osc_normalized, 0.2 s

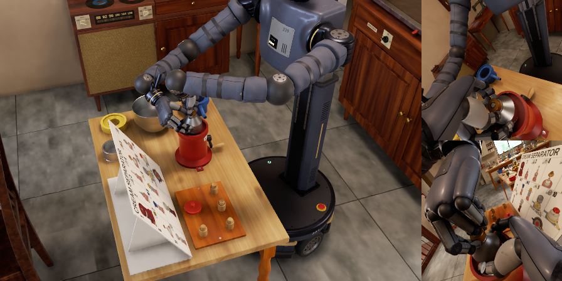R 538 16 164, -66 56 -50, 64 76 0, 60, tips 15 8 124, 24 84 125, 7 82 125, -10 43 56, -22 42 51. L 530 21 210, 0 0 -100, 73 68 -1, 22, tips 15 -28 125, 24 -66 126, 6 -65 125, -10 -42 56, -22 -41 51. Base. Camera 1229 1145 1228, -43 -62 -66, -82 57 0

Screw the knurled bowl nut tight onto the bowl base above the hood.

[0.000, 0.000, 0.000, 0.000, 0.000, 0.000, 0.06, 0.002, 0.007, -0.003, 0.000, 0.000, 0.000, 0.000, 0.000, 0.000, 0.000, 0.000, 0.000, 0.000, 0.000, 0.000, -0.001, 0.002, -0.003, 0.001, 0.000, -0.613, 0.85, 0.000, 0.000, 0.000, 0.000, 0.000, 0.000, 0.000, 0.000, 0.000, 0.000, 0.000, 0.000, 0.000, 0.000, 0.000, 0.000, 0.000, 0.000]
